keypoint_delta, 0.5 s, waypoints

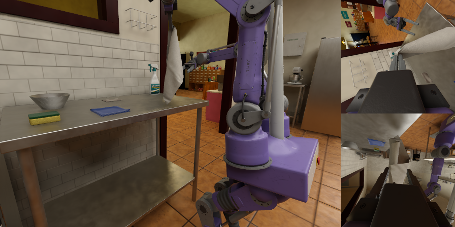R 89 -9 1117, -42 31 -85, 90 0 -44, 50. L -3 -246 963, 10 55 83, 0 84 -55, 2. Camera 1102, 0 25 97, 100 -2 0

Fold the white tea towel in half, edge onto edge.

R505504493 L523491514453537461460551463
